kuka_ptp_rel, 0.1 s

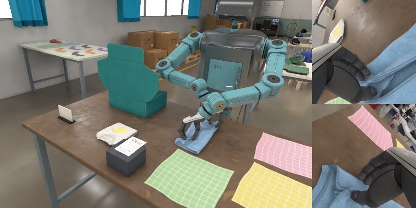R joints 66 19 -85 97 66 -49 -9, 403 64 832, 0 4 -100, 12 99 4, 24, tips 15 27 124, 21 66 125, 4 67 125. L joints 73 12 -81 58 80 -45 -38, 599 11 825, 17 8 -98, -26 96 3, 24, tips 15 -28 124, 21 -66 126, 4 -66 125. Torso joints 301. Base. Camera 1418 345 1395, -76 -50 -42, -56 83 3

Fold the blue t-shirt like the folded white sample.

R: PTP_REL {A1 -0.37, A2 -0.32, A3 0.29, A4 0.04, A5 -1.22, A6 0.59, A7 1.12}
L: PTP_REL {A1 0.59, A2 -0.06, A3 -0.03, A4 -0.58, A5 0.19, A6 -1.34, A7 0.54}
L: GRIP(23.5)
